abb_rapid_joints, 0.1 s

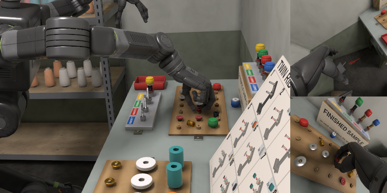R joints 119 50 -122 98 -120 56 -104, 610 -300 28, 3 -1 -100, 96 -27 3, 14, tips 15 33 123, 24 62 125, 6 62 125, -10 40 63, -21 40 56. L joints 96 61 -55 123 73 -99 55, 468 252 196, 0 0 -100, -100 0 0, 96, tips 15 12 123, 21 -106 124, 4 -106 125, -13 -107 122, -28 -104 102. Torso joints 177. Base. Camera 363 -1309 508, 8 92 -39, 99 -12 -7
T_ROB_R: MoveAbsJ [119.4,50.4,-122.3,98.1,-119.7,56.0,-103.7], vmax, fine, tool0;
T_ROB_R: g_MoveTo 13.9;
T_ROB_R: Set_thumb [15.2,33.0,123.2];
T_ROB_R: Set_index [23.9,61.5,124.8];
T_ROB_R: Set_middle [5.8,62.2,124.6];
T_ROB_R: Set_ring [-9.8,40.0,62.5];
T_ROB_R: Set_little [-21.0,39.7,56.2];
T_ROB_L: MoveAbsJ [95.8,60.6,-54.6,122.6,73.2,-98.5,54.7], vmax, fine, tool0;
T_ROB_L: g_MoveTo 96.0;
T_ROB_L: Set_thumb [15.1,12.0,123.1];
T_ROB_L: Set_index [21.1,-105.7,124.2];
T_ROB_L: Set_middle [4.0,-106.2,125.3];
T_ROB_L: Set_ring [-12.5,-106.9,121.5];
T_ROB_L: Set_little [-28.1,-104.4,102.2];
Set_torso [177.2];
Set_base [0.0,0.0,0.0];

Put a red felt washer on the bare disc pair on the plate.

T_ROB_R: MoveAbsJ [122.0,51.4,-121.6,102.4,-118.9,59.1,-103.0], vmax, fine, tool0;
T_ROB_R: g_MoveTo 0.0;
T_ROB_R: Set_thumb [15.4,39.2,121.7];
T_ROB_R: Set_index [23.3,57.4,123.7];
T_ROB_R: Set_middle [6.0,58.9,123.4];
T_ROB_R: Set_ring [-9.8,40.0,59.8];
T_ROB_R: Set_little [-21.0,39.7,54.5];
T_ROB_L: MoveAbsJ [95.8,60.7,-54.6,122.6,73.2,-98.5,54.7], vmax, fine, tool0;
Set_base [-0.1,-0.1,0.0];
